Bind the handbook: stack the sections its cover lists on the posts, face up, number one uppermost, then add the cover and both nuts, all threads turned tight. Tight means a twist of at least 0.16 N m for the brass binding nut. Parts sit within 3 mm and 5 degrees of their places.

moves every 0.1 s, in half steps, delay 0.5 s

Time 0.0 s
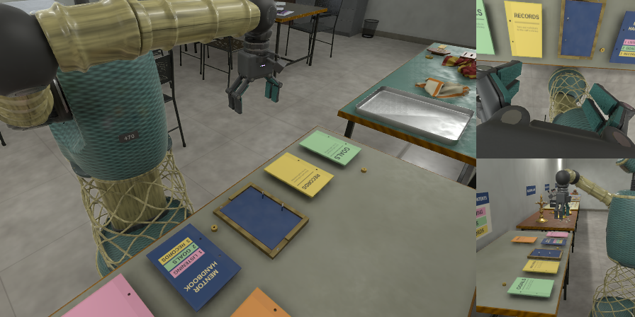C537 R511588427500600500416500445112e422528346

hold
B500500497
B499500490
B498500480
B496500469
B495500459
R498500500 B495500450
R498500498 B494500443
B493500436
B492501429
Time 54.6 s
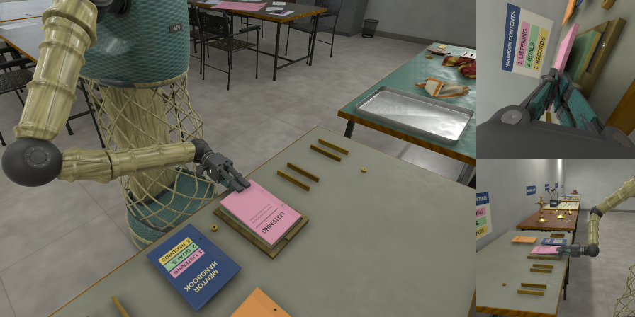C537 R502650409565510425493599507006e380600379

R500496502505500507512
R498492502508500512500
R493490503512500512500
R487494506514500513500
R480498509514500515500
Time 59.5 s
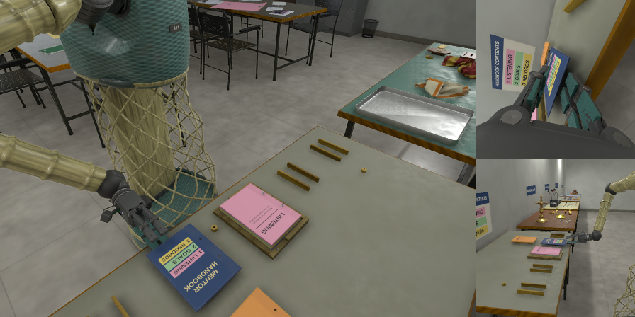C537 R446653365571520432486598514033e330553374

R498488500493500493500
hold
R502494500
hold
R500498500
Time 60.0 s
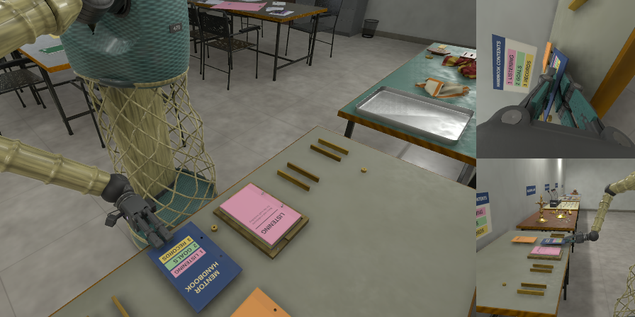C537 R450653363571517432488598512003e331555374

hold
hold
R505484505496500497500
R514468513
R531456530495500495500
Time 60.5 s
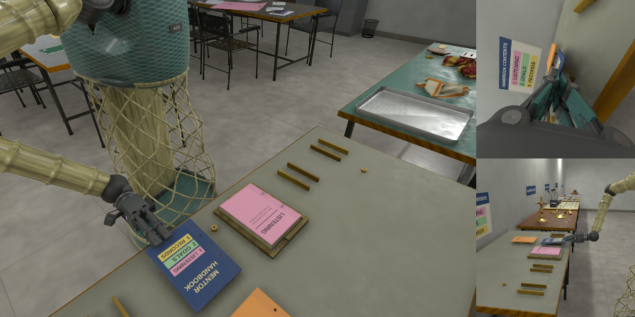C537 R449651363572513432491599510002e331555374

R551452545491500492500
R567462556489500492500
R574476562489500494500e545562496
R578490566490500500500
R579498571491500503500
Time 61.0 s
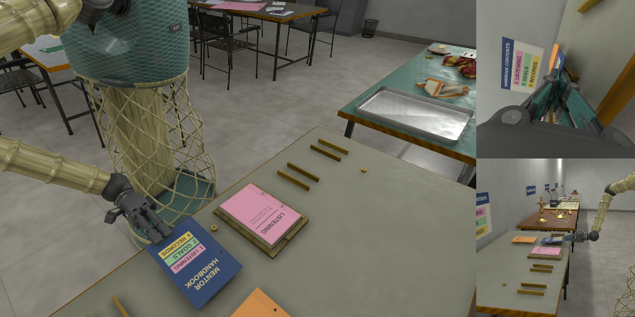C537 R451647364572511431492599508002e332555374

R581500571493500505500
R579506569493500507500e568572504
R576506566493498505500e565570509
R569508561495498503500e565564511
R558510551495498503500e559550510
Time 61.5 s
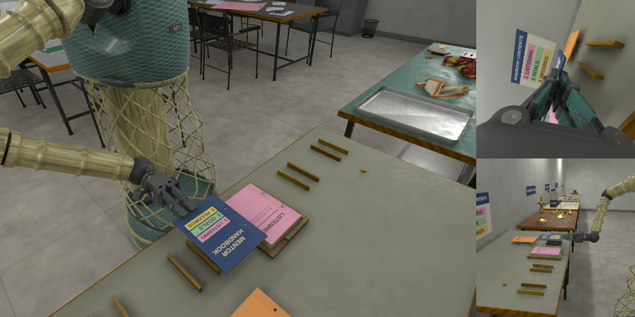C537 R467640378572503431496600500002e341566373

R546514541e549542511
R530512526e531528509
R516508515
R507502507
hold
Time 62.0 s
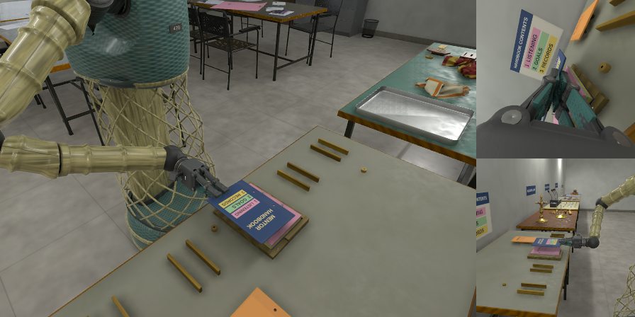C537 R488641396572502430491599494002e359585374

hold
R500500500
R498500500
hold
R498500500
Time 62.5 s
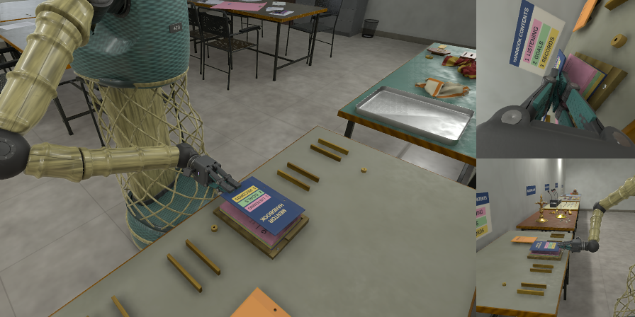C537 R495644402572502431490599493002e367592376

R498500500500502500500
hold
hold
R498502502
R496506501500498500500
